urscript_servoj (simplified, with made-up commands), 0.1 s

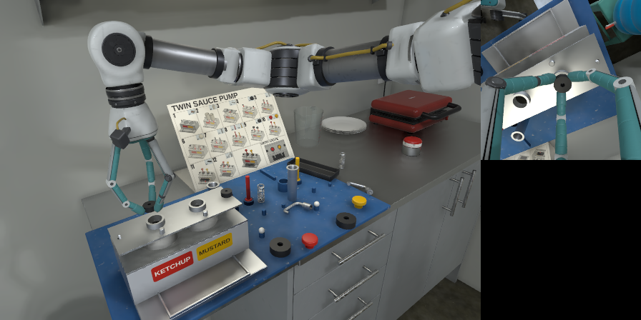R joints 69 52 -56 83 -105 105 -128, 567 -308 194, -1 1 -100, 90 -44 -1, 20, tips 0 -15 198, 16 9 199, -14 9 199. Torso joints 498. Base. Camera 381 203 525, 1 -90 -43, -100 2 -6
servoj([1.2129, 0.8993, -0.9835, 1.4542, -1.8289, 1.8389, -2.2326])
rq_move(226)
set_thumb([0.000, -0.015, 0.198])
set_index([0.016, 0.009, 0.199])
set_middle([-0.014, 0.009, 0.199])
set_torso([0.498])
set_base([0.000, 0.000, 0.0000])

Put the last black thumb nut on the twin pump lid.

servoj([1.2772, 0.7614, -1.0274, 1.2524, -1.8867, 1.8140, -2.4728])
rq_move(247)
set_thumb([0.000, -0.004, 0.195])
set_index([-0.001, -0.002, 0.192])
set_middle([0.002, 0.000, 0.193])
